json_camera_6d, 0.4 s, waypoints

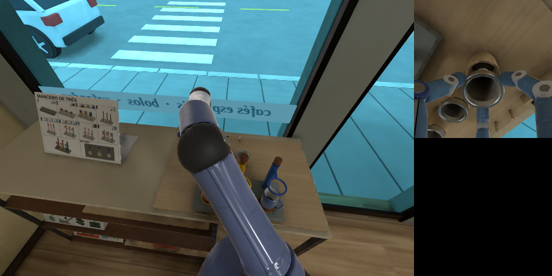R -24 36 786, 0 70 72, -1 -72 70, 52, tips 0 -34 146, 29 16 146, -30 17 146. Base. Camera 698, 0 -70 -72
{"arm": {"position": [-0.024, 0.036, 0.786], "rotation": [-1.000, 0.010, -0.008, -0.012, -0.717, 0.697], "gripper": 0.052, "thumb": [0.000, -0.034, 0.146], "index": [0.029, 0.016, 0.146], "middle": [-0.030, 0.017, 0.146]}, "base": [0.000, 0.000, 0.000]}

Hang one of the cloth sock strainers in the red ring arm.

{"arm": {"position": [-0.021, -0.047, 0.671], "rotation": [-1.000, 0.010, -0.008, -0.013, -0.716, 0.698], "gripper": 0.037, "thumb": [0.000, -0.027, 0.144], "index": [0.018, 0.010, 0.143], "middle": [-0.018, 0.011, 0.142]}, "base": [0.000, 0.000, 0.000]}
